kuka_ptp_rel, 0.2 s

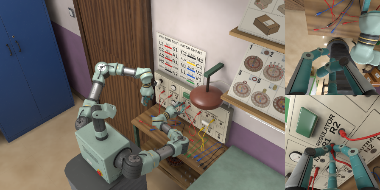R joints 73 7 -94 85 11 -96 -54, 705 32 219, 100 -1 0, 0 0 -100, 5, tips 0 -11 145, 9 5 145, -9 5 146. L joints 126 29 -118 94 -89 97 -30, 500 160 290, 0 0 -100, 57 -82 0, 29, tips 0 -28 102, 17 -10 146, -17 -10 146. Torso joints 349. Base. Camera -456 -954 1551, 49 60 -63, 73 -68 -7

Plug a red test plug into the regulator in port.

R: PTP_REL {A1 -0.41, A2 0.43, A3 0.43, A4 1.66, A5 0.25, A6 -1.44, A7 -0.09}
R: GRIP(16.8)
L: PTP_REL {A1 0.04, A2 0.02, A3 0.02, A4 0.09, A5 0.00, A6 -0.01, A7 0.07}
L: GRIP(28.7)
